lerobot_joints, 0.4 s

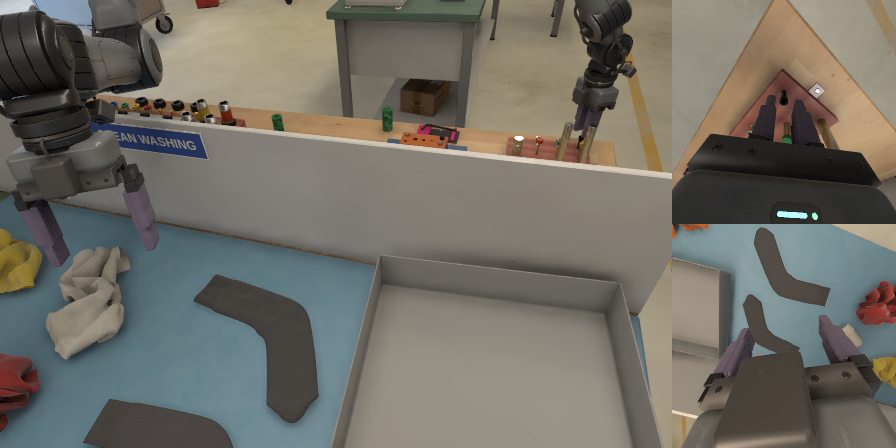R joints 25 -2 -1 92 -6 -103 7, 598 -221 386, 24 0 -97, 0 -100 0, 94. L joints 8 67 -87 39 -12 28 -6, 99 743 80, 0 0 -100, 100 2 0, 25. Torso joints 786. Base. Camera 1017 15 727, -75 6 -66, 16 98 -9
{"right_j1.pos": 24.9, "right_j2.pos": -1.5, "right_j3.pos": -1.1, "right_j4.pos": 91.6, "right_j5.pos": -5.9, "right_j6.pos": -102.6, "right_j7.pos": 7.0, "right_grip.pos": 100, "left_j1.pos": 8.0, "left_j2.pos": 67.0, "left_j3.pos": -87.2, "left_j4.pos": 38.9, "left_j5.pos": -11.9, "left_j6.pos": 27.5, "left_j7.pos": -5.6, "left_grip.pos": 26, "t1.pos": 786.1, "forward.pos": 0.0, "left.pos": 0.0, "turn_left.pos": 0.0}

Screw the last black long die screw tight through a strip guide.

{"right_j1.pos": 24.9, "right_j2.pos": -1.5, "right_j3.pos": -1.1, "right_j4.pos": 91.6, "right_j5.pos": -5.9, "right_j6.pos": -102.6, "right_j7.pos": 7.0, "right_grip.pos": 100, "left_j1.pos": 8.1, "left_j2.pos": 64.3, "left_j3.pos": -87.6, "left_j4.pos": 34.7, "left_j5.pos": -11.8, "left_j6.pos": 28.8, "left_j7.pos": -5.9, "left_grip.pos": 26, "t1.pos": 786.1, "forward.pos": 0.1, "left.pos": 0.1, "turn_left.pos": 0.0}
